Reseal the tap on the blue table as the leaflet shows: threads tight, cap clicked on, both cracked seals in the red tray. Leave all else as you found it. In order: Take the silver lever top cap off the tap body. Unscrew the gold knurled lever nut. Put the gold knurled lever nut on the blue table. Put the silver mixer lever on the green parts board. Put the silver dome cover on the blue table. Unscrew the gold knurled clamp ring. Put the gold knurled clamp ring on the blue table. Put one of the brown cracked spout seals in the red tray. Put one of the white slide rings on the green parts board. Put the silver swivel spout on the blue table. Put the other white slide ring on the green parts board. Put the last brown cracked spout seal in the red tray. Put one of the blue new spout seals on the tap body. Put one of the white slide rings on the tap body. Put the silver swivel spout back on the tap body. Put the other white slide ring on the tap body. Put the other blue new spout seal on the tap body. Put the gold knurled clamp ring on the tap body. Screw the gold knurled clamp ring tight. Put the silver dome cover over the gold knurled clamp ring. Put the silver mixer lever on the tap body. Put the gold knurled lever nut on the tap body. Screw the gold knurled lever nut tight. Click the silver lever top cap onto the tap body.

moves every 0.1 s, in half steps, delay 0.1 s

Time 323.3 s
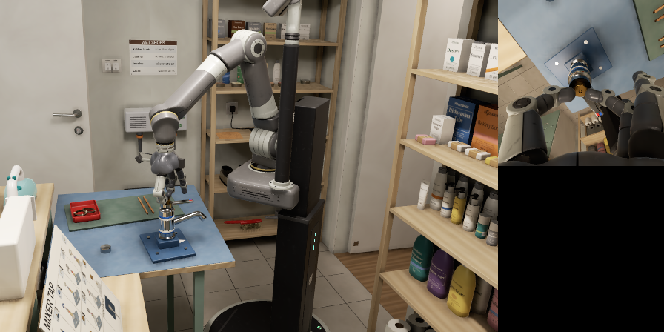C520 R434664623502600503526496596015t500479658i530599675m500517661r470594676e498539669

R500500500500548500500
R500500500500548500500
R502502499500546500500
R502502499500528500500
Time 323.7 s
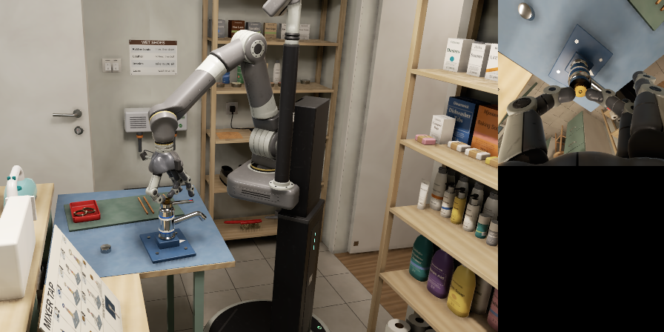C520 R434664623503600502559496580016t500478658i530599675m500518661r470594676e499539668

hold
R500502500500502500500
hold
R500500500500500500500
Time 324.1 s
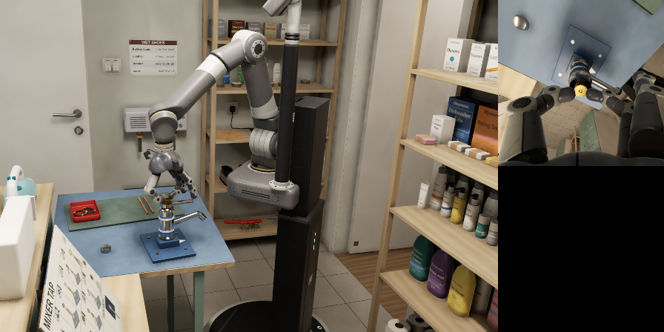C520 R434664623503600502568497573016t500478658i530599675m500518661r470594676e499539668

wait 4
Rt500508496m500487493
Rt500502499m500497499
Rt500499500m500501500
Rt500497500m500503500
Rt500496500m500504500
Rt500494500i500503498m500506500r500504498
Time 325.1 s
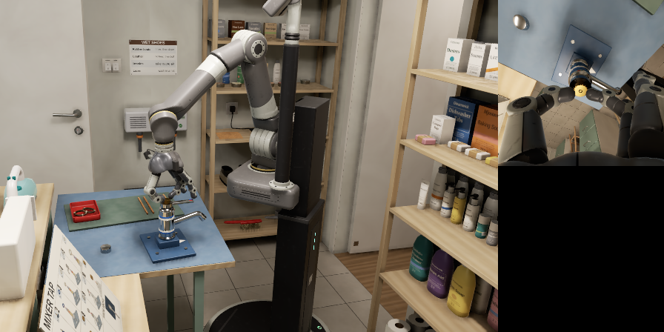C520 R434664623503600502568497573018t500478658i530599675m500519661r470594676e499539668

Rt500494500i500514492m500507500r500514493
Ri500519487m500505499r500522487
Ri500518487r500520488
Rt500499500r500513491
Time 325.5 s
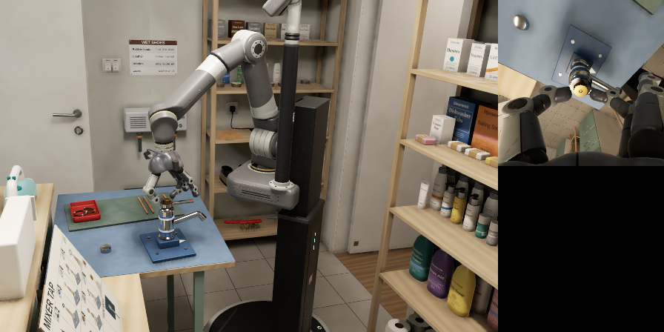C520 R434664623503600502569497573031t500472658i530612668m500526661r470606670e499539668

Ri500509493r500508494
Ri500508493r500507495
R500492500i500509492
R500470500i500505496r500503497
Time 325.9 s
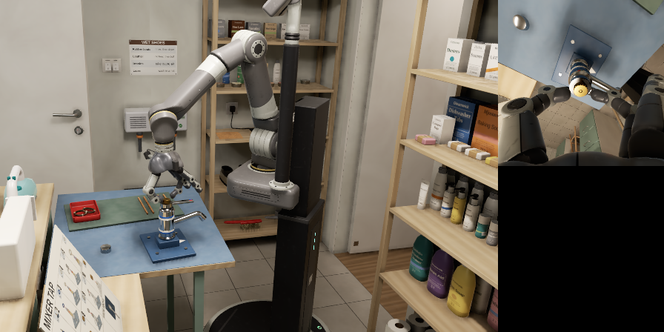C520 R434664623503600502569497573033t500471658i530619662m500527660r470621660e499539668

R501452502i500505496
R501450502i500504496r500501499
R500460500i500502498r500505496
R499480498i500502498r500505496
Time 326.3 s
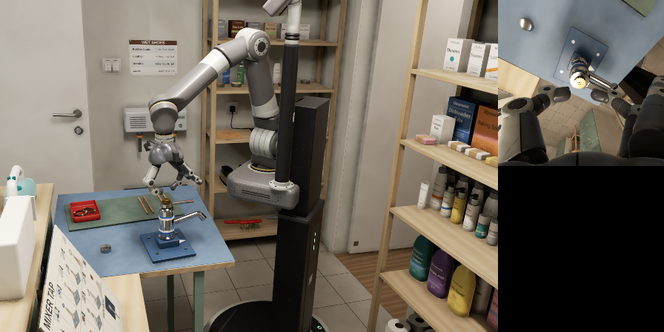C520 R434655623503600502569497573033t500471658i530623658m500527660r470620661e502537672

R500496500i500504497
hold
Ri500502498
Rt500499501m500501501
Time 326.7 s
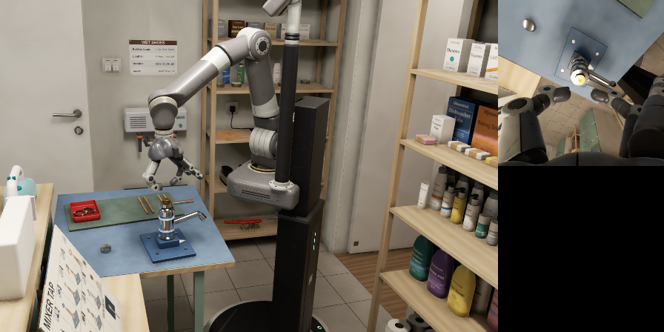C520 R434653623503600502569497573033t500471658i530624657m500527660r470624658e503537673

Rt500490510m500511509
Rt500469520m500532519
Rt500453519m500548518
Rt500450509m500551508
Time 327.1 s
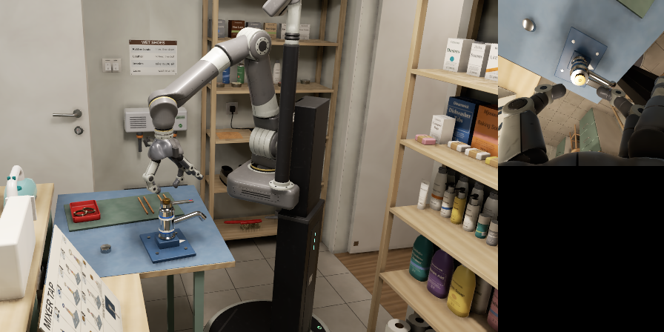C520 R434653623503600502569497573069t500454673i530625657m500547675r470624658e503537673

Rt500466501
Rt500480497m500517498
Rt500490497m500506499
hold
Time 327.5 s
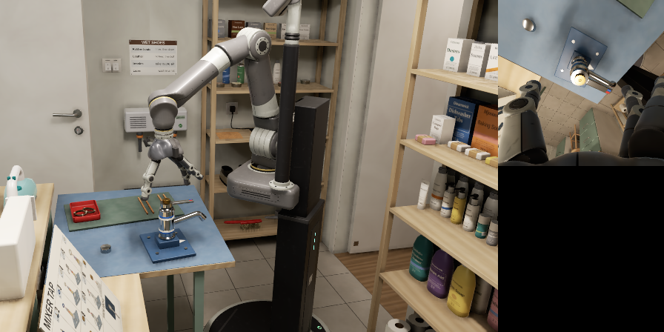C520 R434653623503600502569497573152t500411677i530625657m500590678r470624658e503537673

R497498499500492500500t500503499m500494500r500501499
R485498497500472500500t500511500m500488500
R471498493500450500500
R461496488498428501500t500510499m500490499
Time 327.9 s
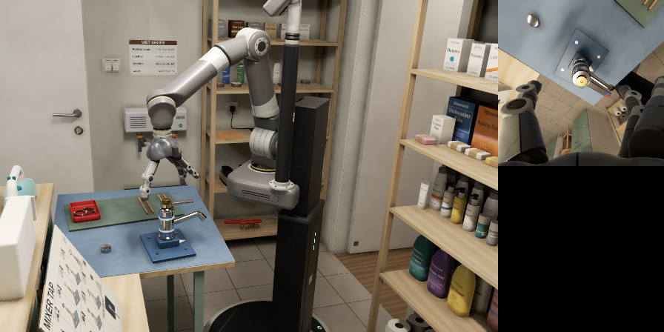C520 R432652622502600502557497582142t500416677i530625657m500581679r470623659e502537672

R454496487498414501500t500508499m500490499
R452494488498410501500t500507499m500489499
R452494488498410501500t500506500m500488500
R451496486498410501500t500506500m500487500
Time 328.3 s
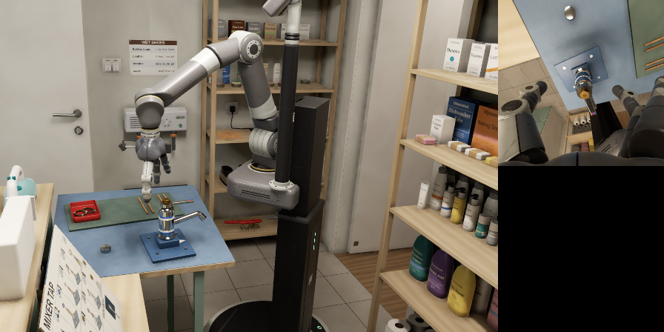C520 R422651619501600503494497600120t500425676i530625657m500569678r470623659e495540669

R451496486498410501500t500507500m500487501
R452498488497408499500t500508500m500487500
R456500491497408499500t500509500m500488500
R458506491498408501500t500509500m500488500
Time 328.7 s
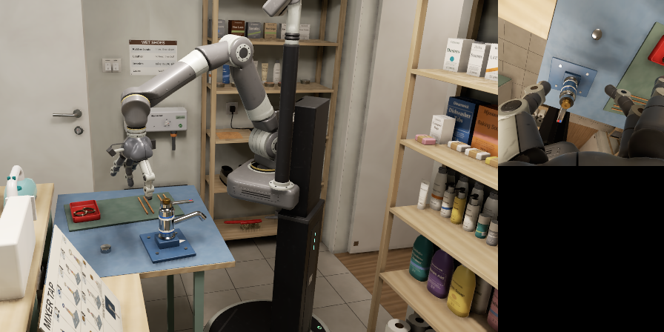C520 R411651616500600501430499571098t500433676i530625657m500554678r470623659e487543667

R463510491500408500500t500509500m500488500
R462526489499412498500t500510500m500488500
R457546490497422499500t500510500m500490500
R466574492498440501500t500510500m500495500
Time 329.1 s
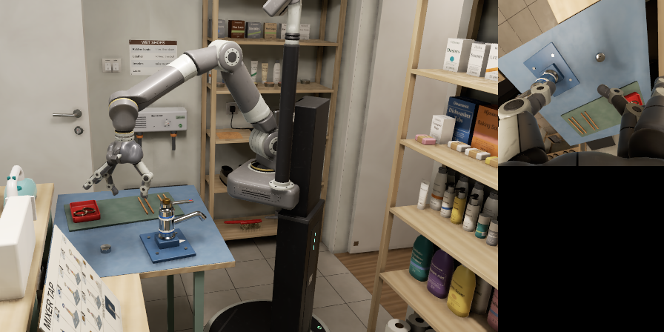C520 R402655614500600501400500509074t500442676i530625657m500540678r470623659e478547666

R481598495498458501500t500510500m500496500
R492610498500470500500t500511500
R496612500500474500500t500512500
R500596500498478501500t500503500
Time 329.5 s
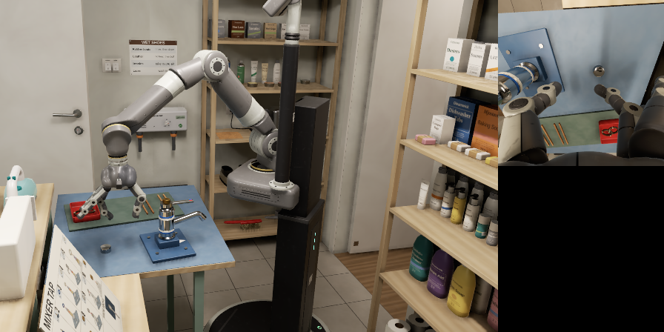C520 R397677613501600501403501477058t500454676i530625657m500535678r470623659e466556663

R503570501499484503500t500504499i500497502m500491498r500501499
R503538501499492503500t500504500i500499500m500499500r500502498
R502514499t500507499i500499501m500493499r500501499
Rt500514497i500496504m500486496r500498501
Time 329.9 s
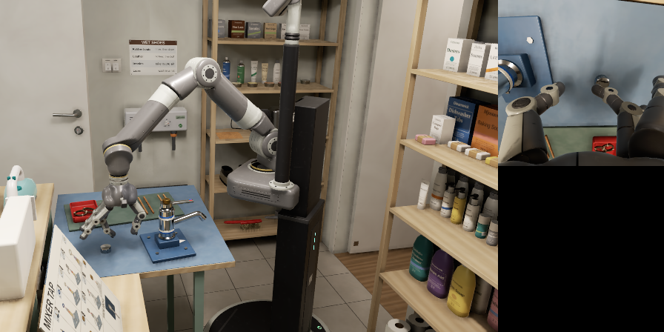C520 R397691613500600501406500467048t500459676i530623658m500531677r470622660e460562661

Rt500503500i500501499m500504501r500504496
hold
R481498499r500506494
R452496497r500503497
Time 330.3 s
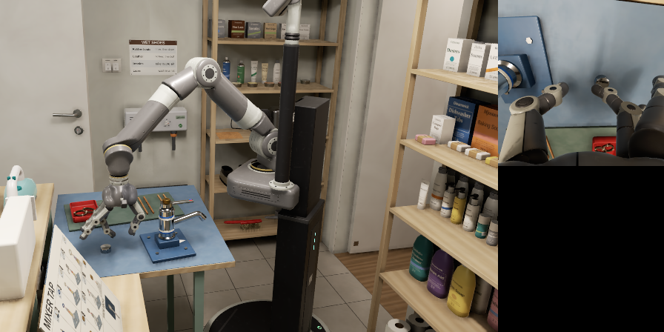C520 R397690613500600500406500467043t500465675i530623658m500532678r470621660e460562661

R440498495r500503497
R440498495r500503497
R460496498r500503497
R484498500
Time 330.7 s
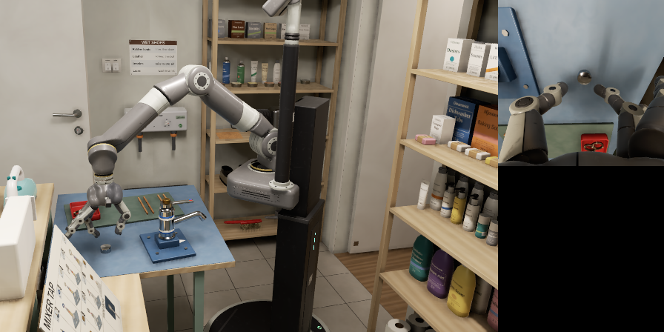C520 R385690612500600501406501467047t500464676i530624657m500534678r470619662e454568660

Rr500503497
Rr500503497
R500500500
R500518500
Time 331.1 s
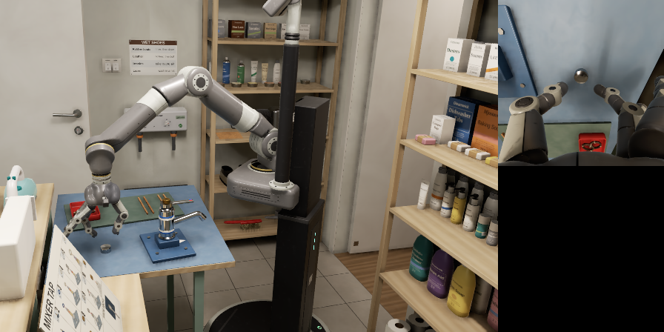C520 R384690611500600500406500467047t500464676i530624657m500534678r470616664e453570660

R500548500
R500566500r500506495
R500562500
R500542500498500501500
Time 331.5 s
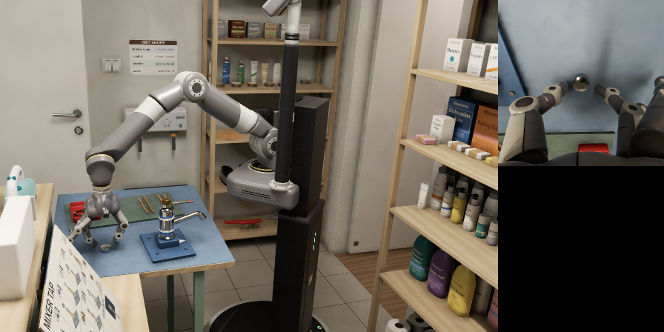C520 R384701611500600501406501467047t500464676i530624657m500534678r470616664e450574658

Rr500505496
Rr500505496
R503500501t500501500m500499500r500506494
Rt500505500m500494500
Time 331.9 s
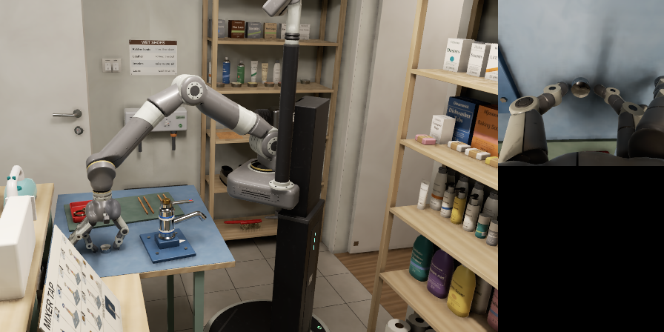C520 R384704611500600500406500467047t500464676i530624657m500534678r470621660e449577657

R500500500
Rt500505500
Rt500505500m500494500
Rt500505500m500494500
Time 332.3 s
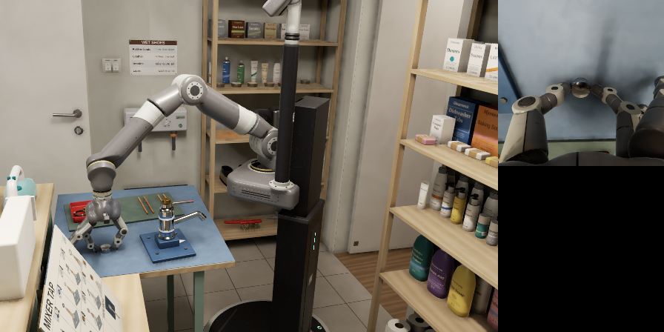C520 R384704611500600500406500467037t500469676i530624657m500529678r470619662e449576657

Rt500505500
Rt500503499i500500501m500494498r500505496
Rt500510497i500498503m500483494r500502498
Rt500516494i500493506m500473489r500498502
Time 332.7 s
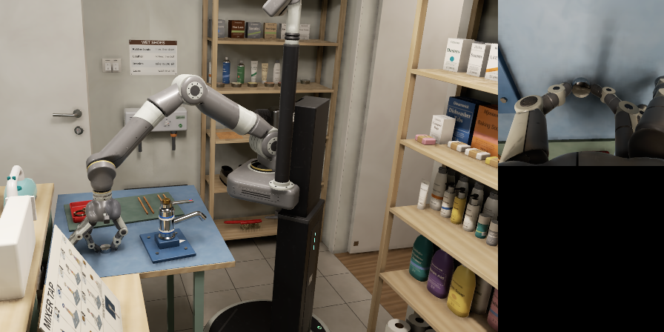C520 R384704611500600500406500467032t500471676i530625656m500527679r470620661e449576657

Rt500518494i500493506m500472489r500493505
Rt500519493i500492506m500472489r500492506
Rt500518494i500492506r500493505
Ri500492506r500492505
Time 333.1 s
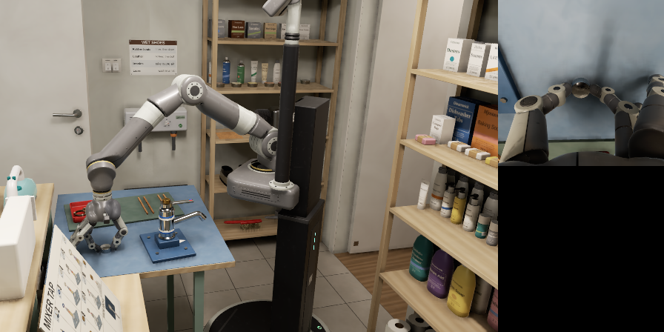C520 R384704611500600500406500467029t500472675i530617664m500525678r470613667e449577657

Ri500492505r500493505
Ri500492505r500494504
R500492500i500492505r500495503
R500478500i500492505r500500499
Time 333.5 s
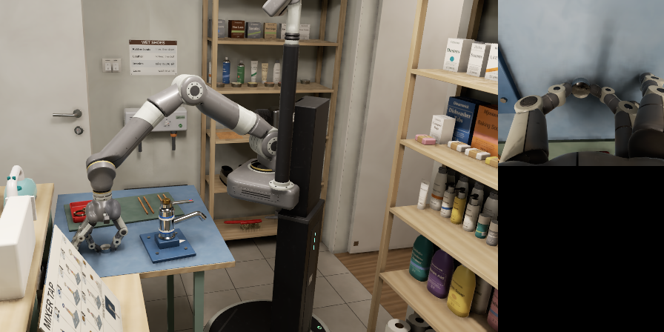C520 R384704611500600500406500467029t500472675i530607670m500525678r470605672e449577657

R501468502i500492504r500500499
R501464502r500498501
R508450502500506500500i500496502r500494503
R518428504500516500500i500496502r500493503
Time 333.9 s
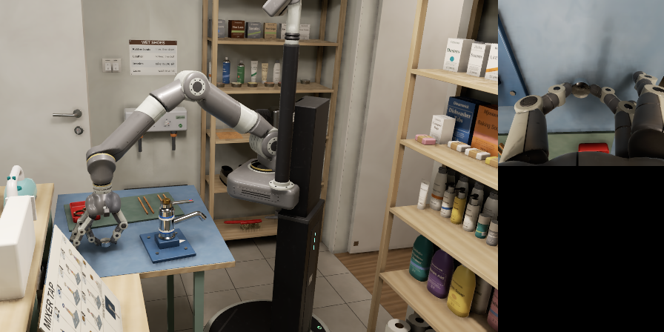C520 R384697611500600500405500467029t500472675i530598675m500525678r470603672e451573659

R529410507500524500500
R534400508502528499500r500496502
R537396509501530497500
R542396509501532497500
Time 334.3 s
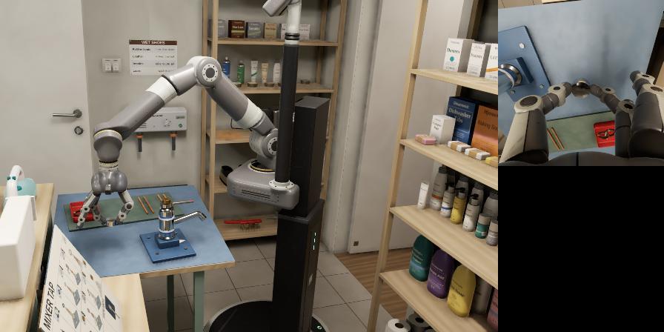C520 R390676613499600500401499486029t500472675i530595676m500525678r470596675e461561662

R555406512502538499500
R573422516502544499500
R589446519501550497500
R602472523501554497500
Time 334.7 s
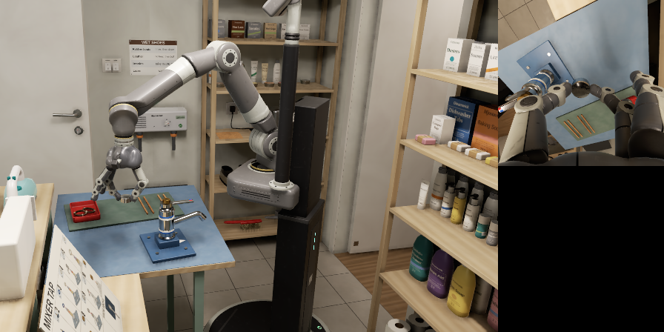C520 R404657616499600500402499518029t500472675i530595676m500525678r470595676e477548666

R606492525501556497500
R608500524501554497500
R591502520502544499500
R565502514502532499500
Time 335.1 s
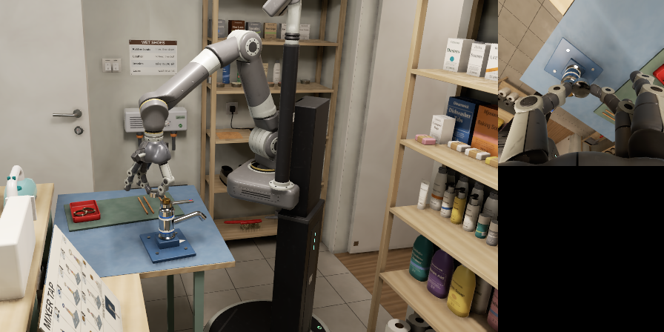C520 R427655621499600499417500556029t500472675i530595677m500525678r470595676e494539673

R537502509501518497500
hold
hold
hold
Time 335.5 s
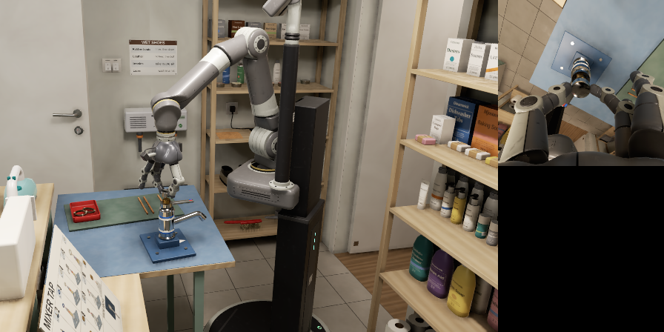C520 R434655623500600500424500565029t500472675i530595677m500525678r470595676e501536677

hold
hold
R500504500
R502508499
R502510499
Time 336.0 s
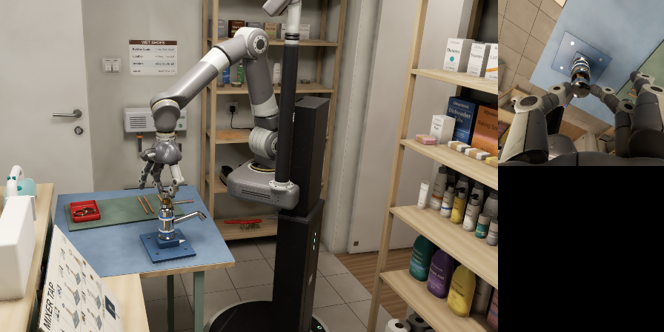C520 R434656623500600500424500565029t500472675i530595677m500525678r470595676e500537676

R500510500
R500512500
R500512500
R500510500
